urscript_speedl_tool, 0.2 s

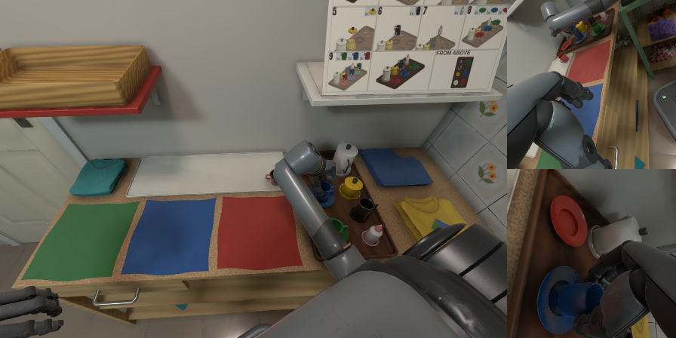R 236 585 444, 34 90 -27, 51 6 86, 38, tips 16 17 123, 26 73 125, 6 71 124, -14 43 56. L -370 422 21, 0 100 0, -79 0 -61, 96, tips 17 13 122, 29 -106 123, 6 -107 125, -18 -107 121. Base. Head -28 48. Camera 660, 0 74 67, 100 0 0

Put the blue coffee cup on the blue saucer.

speedl(in_tool([0.010, 0.007, 0.017, -0.07, -0.05, 0.04]), a=5) # right
rq_move(192) # right
set_thumb([0.000, 0.000, 0.000]) # right
set_index([0.000, 0.000, 0.000]) # right
set_middle([0.000, 0.000, 0.000]) # right
set_ring([0.000, 0.000, 0.000]) # right
speedl(in_tool([0.000, 0.000, 0.000, 0.00, 0.00, 0.00]), a=5) # left
rq_move(0) # left
set_thumb([0.000, 0.000, 0.000]) # left
set_index([0.000, 0.000, 0.000]) # left
set_middle([0.000, 0.000, 0.000]) # left
set_ring([0.000, 0.000, 0.000]) # left
set_base([0.000, 0.000, 0.00])
set_head([0.00, 0.00])
